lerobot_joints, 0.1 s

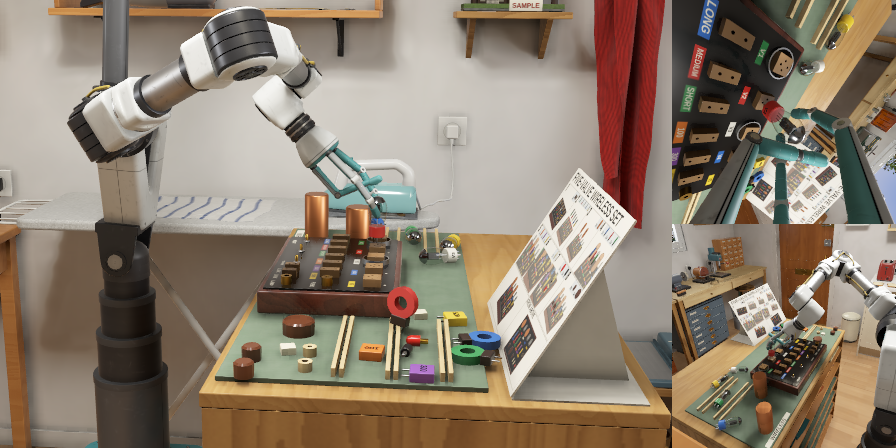R joints 124 33 -108 126 -112 79 -80, 538 -65 146, 67 -4 -74, 74 -4 67, 53, tips 0 53 155, 21 6 204, -22 7 204. Torso joints 312. Base. Camera 619 -1799 527, -9 97 -23, 100 9 1
{"j1.pos": 124.5, "j2.pos": 33.2, "j3.pos": -107.8, "j4.pos": 126.3, "j5.pos": -112.5, "j6.pos": 79.1, "j7.pos": -80.5, "grip.pos": 30, "thumb_x.pos": 0.0, "thumb_y.pos": 53.4, "thumb_z.pos": 154.7, "index_x.pos": 21.1, "index_y.pos": 6.1, "index_z.pos": 204.1, "middle_x.pos": -22.2, "middle_y.pos": 6.5, "middle_z.pos": 204.4, "t1.pos": 312.0, "forward.pos": 0.0, "left.pos": 0.0, "turn_left.pos": 0.0}

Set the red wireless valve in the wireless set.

{"j1.pos": 124.1, "j2.pos": 33.4, "j3.pos": -108.1, "j4.pos": 126.8, "j5.pos": -113.8, "j6.pos": 79.0, "j7.pos": -79.7, "grip.pos": 22, "thumb_x.pos": 0.0, "thumb_y.pos": 53.6, "thumb_z.pos": 154.7, "index_x.pos": -1.2, "index_y.pos": 2.0, "index_z.pos": 198.3, "middle_x.pos": 0.9, "middle_y.pos": 2.0, "middle_z.pos": 198.5, "t1.pos": 312.1, "forward.pos": 0.0, "left.pos": 0.0, "turn_left.pos": 0.0}
